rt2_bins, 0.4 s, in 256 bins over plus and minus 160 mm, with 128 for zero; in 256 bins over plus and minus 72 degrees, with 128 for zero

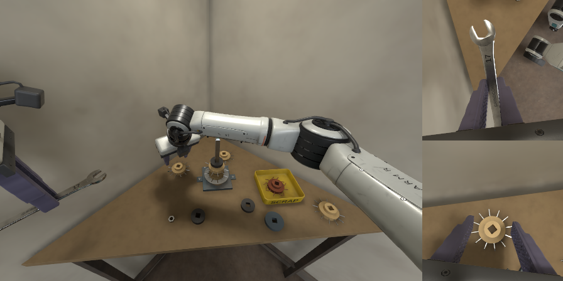R 590 66 74, 40 19 -89, 43 -90 0, 65. L 359 290 221, 0 0 -100, -80 -60 0, 17. Base. Camera 155 -12 507, 76 -11 -64, -14 -99 0

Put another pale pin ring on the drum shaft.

0 130 129 128 128 128 128 125 128 128 128 128 128 128 255 128 128 128
